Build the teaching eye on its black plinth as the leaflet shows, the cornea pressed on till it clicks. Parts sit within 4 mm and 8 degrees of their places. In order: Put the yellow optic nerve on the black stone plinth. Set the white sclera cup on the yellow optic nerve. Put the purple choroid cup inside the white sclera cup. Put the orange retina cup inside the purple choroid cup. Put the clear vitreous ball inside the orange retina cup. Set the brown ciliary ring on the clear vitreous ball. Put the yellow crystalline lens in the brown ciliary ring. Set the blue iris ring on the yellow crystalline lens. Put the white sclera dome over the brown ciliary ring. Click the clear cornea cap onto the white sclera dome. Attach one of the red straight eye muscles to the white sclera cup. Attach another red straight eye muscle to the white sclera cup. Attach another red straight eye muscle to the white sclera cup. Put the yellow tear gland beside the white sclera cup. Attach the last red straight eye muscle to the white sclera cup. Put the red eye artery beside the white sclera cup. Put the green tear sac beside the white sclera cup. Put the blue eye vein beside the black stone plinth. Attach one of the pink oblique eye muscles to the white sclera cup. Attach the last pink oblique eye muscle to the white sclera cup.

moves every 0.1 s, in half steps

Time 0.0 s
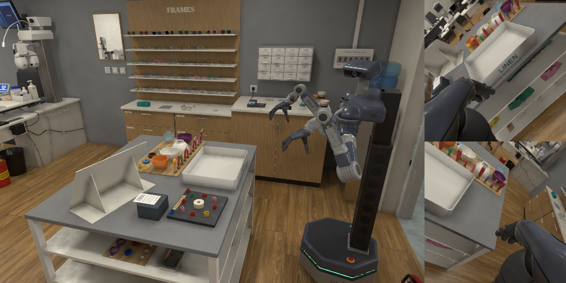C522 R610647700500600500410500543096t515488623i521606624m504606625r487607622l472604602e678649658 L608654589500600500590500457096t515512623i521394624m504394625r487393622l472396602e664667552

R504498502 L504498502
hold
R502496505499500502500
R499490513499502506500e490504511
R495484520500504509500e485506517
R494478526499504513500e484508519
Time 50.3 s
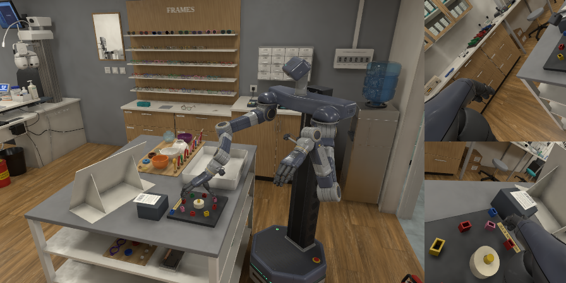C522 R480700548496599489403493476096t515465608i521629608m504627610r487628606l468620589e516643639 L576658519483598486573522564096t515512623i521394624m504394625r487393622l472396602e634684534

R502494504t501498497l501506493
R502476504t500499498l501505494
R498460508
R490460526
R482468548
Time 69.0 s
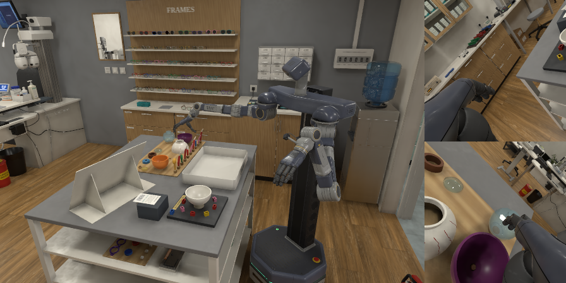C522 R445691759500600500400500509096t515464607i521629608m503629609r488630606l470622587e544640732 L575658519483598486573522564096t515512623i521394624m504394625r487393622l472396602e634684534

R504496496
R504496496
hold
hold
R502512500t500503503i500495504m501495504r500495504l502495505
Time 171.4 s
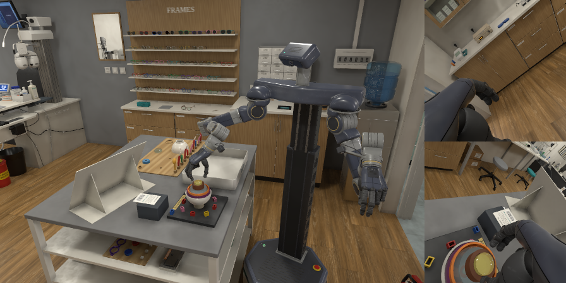C522 R481665546498600500404498472051t515513625i524579625m506580626r490541559l478540553e491632629 L627647449494599487530515594064t515491625i524413625m506411625r490459565l478461559e665665514

R525446507496476505500l500499503e495474520 L543522429503488499500l500500501
R529448509496470505500r500500503l500500502e499478526 L539520437503490499500l500500501
R533452510495468506500r500500502e502482529 L531516450503492499500t500501500
R533456510495468506500r500500502l500500502 L522512466501494498500
R532456508495468506500t500501500 L512504483
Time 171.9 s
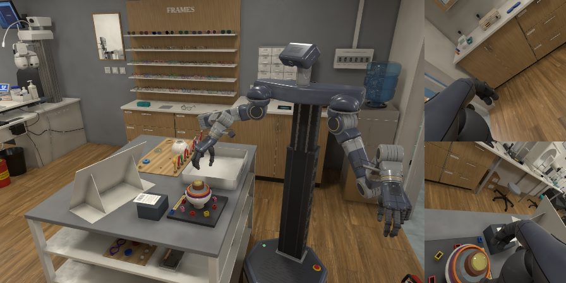C522 R488652548493600495415492447054t515512625i524581625m506581626r490541564l478540557e491626636 L637653434496599490523511597072t515497624i524410625m506410625r490460567l478461560e667662511

R532458508496468505500r500500502l500500502 L504500495
R529462509496468505500
R527466508496470505500
R521474507498478505500
R515482505498486504500l501499501
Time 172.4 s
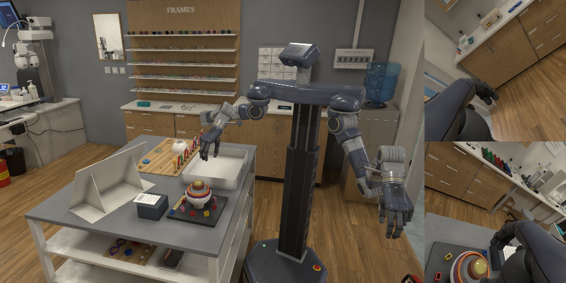C522 R495642549490599490434485427054t515512625i524581625m506581626r490541566l478540559e493625643 L637653433497599489522511597071t515496624i524410625m506410625r490460567l478461560e667662511

R510490502497492501500
hold
L501498503
hold
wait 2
R501500503
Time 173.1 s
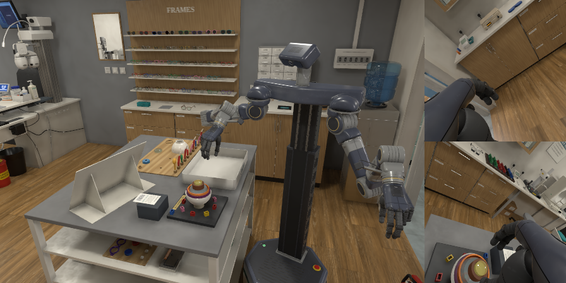C522 R497641549490599488436484425054t515512625i524581625m506581626r490541566l479539560e493625644 L637653433497599489522511597071t515496624i524410625m506410625r490460567l478461560e667662511

Re499492502
hold
hold
R501500503
hold
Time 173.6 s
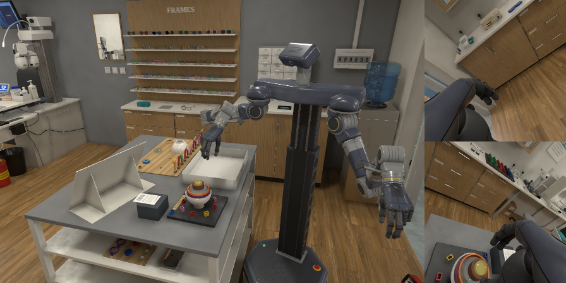C522 R496641549490599488436484425054t515512625i524581625m506581626r490541566l479539560e493624644 L637653433497599489522511597071t515496624i524410625m506410625r490460567l478461560e667662511

B497499499
B490498495
R502498505500500500500 B479496490
B468493485
L504494511499500502500 B459491481
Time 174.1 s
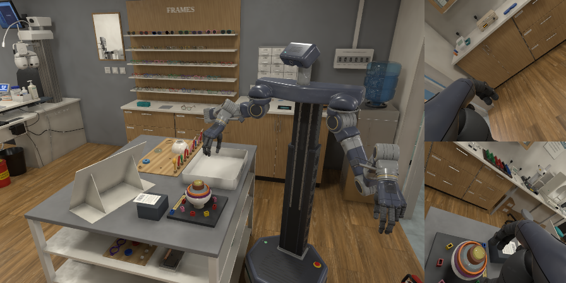C522 R499641563489599489434485427054t515512625i524581625m506581626r490541566l479539560e498624656 L635653442496599490526511596071t515496624i524410625m506410625r490460567l478461560e668662518

L502494510 B451489477
B444488474
R500500500 B439488472
B436487471
B436487470
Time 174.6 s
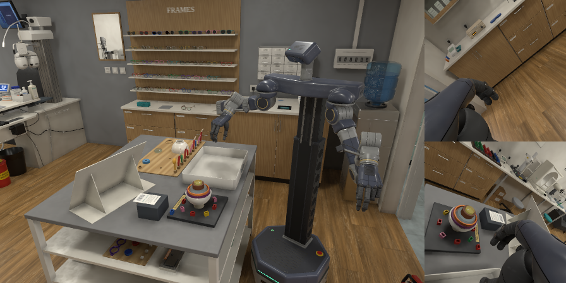C522 R509641606488599490426485434054t515512625i524581625m506581626r490541566l479539560e517624696 L632653471495599490536511593071t515496624i524410625m506410625r490460567l478461560e673662541

B437487471
B440488472
B445489474
B452490477
B460491482
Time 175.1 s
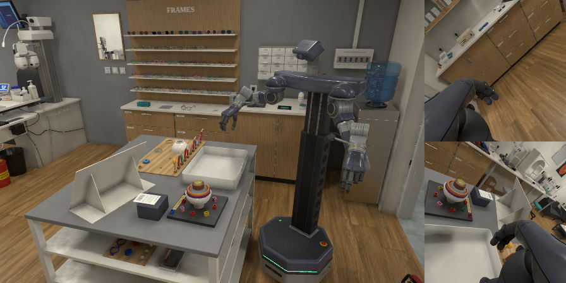C522 R522641642487599491421484441054t515512625i524581625m506581626r490541566l479539560e540624734 L632653496494599490544511589071t515496624i524410625m506410625r490460567l478461560e679662565

B470493486
B480496490
B491498495
B496497497
B494491494
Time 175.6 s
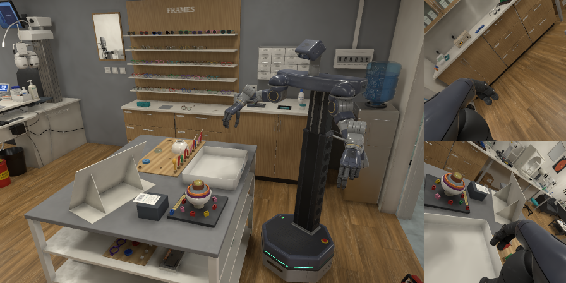C522 R527641654487599492419485444054t515512625i524581625m506581626r490541566l479539560e549624746 L632653505493599491547511588071t515496624i524410625m506410625r490460567l478461560e682662572

B489482488
B483474482
Lr500500499 B477467477
B473461472
B469456468
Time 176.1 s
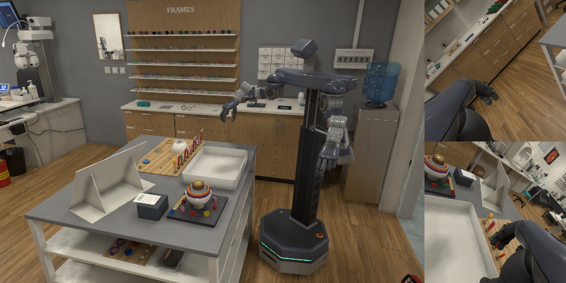C522 R524641681486599492415484450054t515512625i524581625m506581626r490541566l479539560e553624772 L618653525493599491553511584071t515496624i524410625m506410625r490460566l478461560e673662588

B466452465
B464448463
B462446461
L502496506 B460445459
B460444459
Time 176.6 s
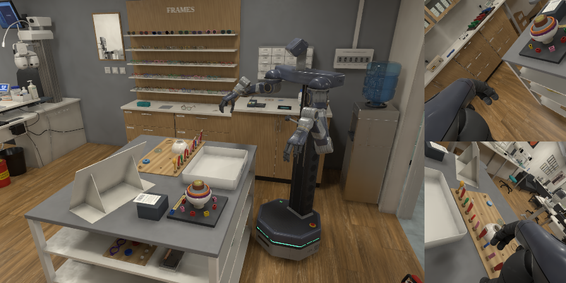C522 R525641741486599495408485464054t515512625i524581625m506581626r490541566l479539560e566624820 L593653571492599493566511574071t515497624i524410625m506410625r490460566l478461560e658662621

B462445460
B463448462
B465451464
B469455468
B473461472
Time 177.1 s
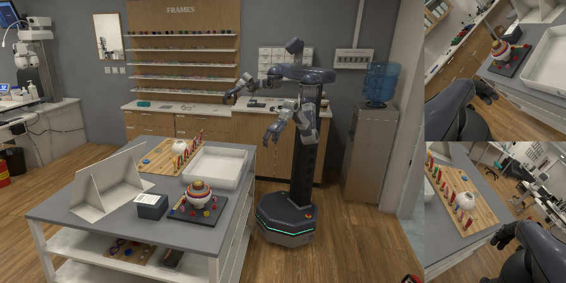C522 R534641791485599496404484477054t515512625i524581625m506581626r490541566l479539560e586624865 L578653614491599494576511565072t515497624i524410625m506410625r490460566l478461560e649662655

B477467476
B482473480
B487481486
B493489492
B498495497
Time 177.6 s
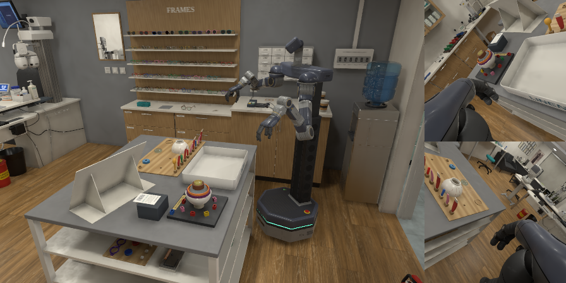C522 R539641811485599497403484483054t515512625i524581625m506581626r490541566l479539560e597624885 L574652631490599494579511560072t515497624i524410625m506410625r490460566l478461560e646662671

B503493501
B508485502
B512475503
B516466504
B520458504
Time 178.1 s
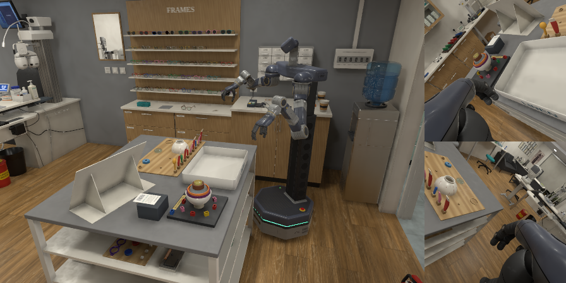C522 R530641818485599498403484482054t515512625i524581625m506581626r490541566l479539560e589624893 L566653640490599494578511561072t515497624i524410625m506410625r490460566l478461560e640662679

B524451505
B526446506
B528443506
B529441506
B529441506
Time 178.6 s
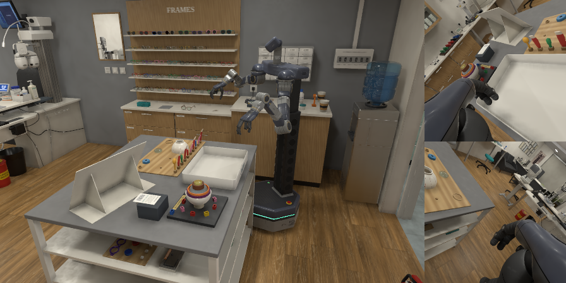C522 R506641841485599497403485479054t515512625i524581625m506581626r490541566l479539560e564624916 L546653663490599494577511563072t515497624i524410625m506410625r490460566l478461560e619662704

B529442506
B527444506
B525448506
B522455505
B519462504
